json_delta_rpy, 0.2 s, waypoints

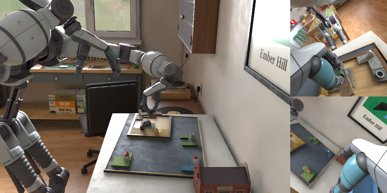R 484 -309 448, 0 0 -100, 97 25 0, 119, tips 21 -14 152, 30 130 154, 6 130 155. L 627 204 112, 0 -2 -100, 96 28 -1, 11, tips 21 -43 152, 33 -74 154, 8 -74 154. Camera 820 -1334 716, -14 94 -32, 99 15 1

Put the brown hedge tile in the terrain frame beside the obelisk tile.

{"right": {"position": {"x": 0.0, "y": 0.1, "z": 0.3}, "thumb": {"thumb_x": 0.0, "thumb_y": 0.1, "thumb_z": 0.0}, "index": {"index_x": 0.0, "index_y": -0.1, "index_z": 0.0}, "middle": {"middle_x": -0.1, "middle_y": 0.0, "middle_z": 0.0}}, "left": {"position": {"x": 0.0, "y": 61.5, "z": -5.0}, "rotation": {"roll": 0.9, "pitch": 0.6, "yaw": -12.0}, "grip": 0.00, "thumb": {"thumb_x": 2.0, "thumb_y": -16.2, "thumb_z": -5.1}, "index": {"index_x": -1.0, "index_y": 9.9, "index_z": -3.2}, "middle": {"middle_x": -0.5, "middle_y": 7.9, "middle_z": -3.2}}}
